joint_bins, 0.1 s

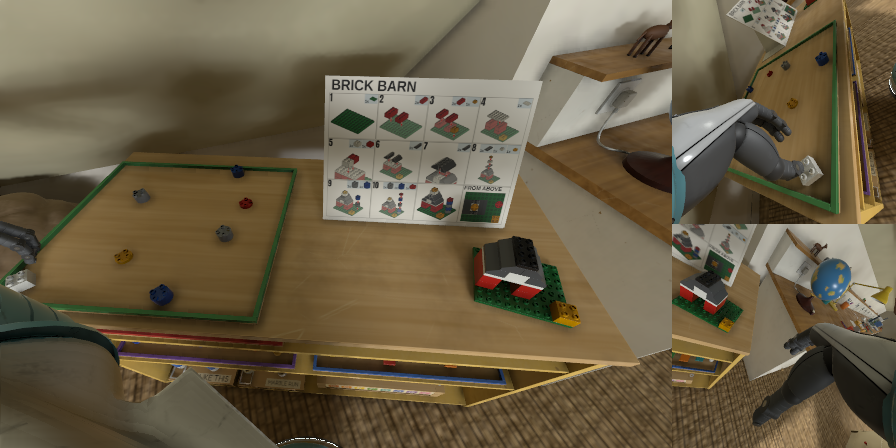R joints 19 82 27 138 77 -87 44, 455 -355 199, 0 0 -100, 100 0 0, 96, tips 15 -12 123, 21 106 124, 4 106 125. L joints 110 139 -97 78 128 -81 -89, 128 662 72, 0 0 -100, -93 38 0, 44, tips 15 -17 125, 24 -76 126, 6 -76 125. Torso joints 112. Base. Head 32 49. Camera 229 41 457, 56 35 -76, 53 -85 0

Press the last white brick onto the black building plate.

128 128 128 128 128 128 128 255 128 128 128 128 128 128 128 128 128 130 127 126 122 128 127 124 117 128 128 128 128 128 128 128 128 128 128 128 128 128 128 128
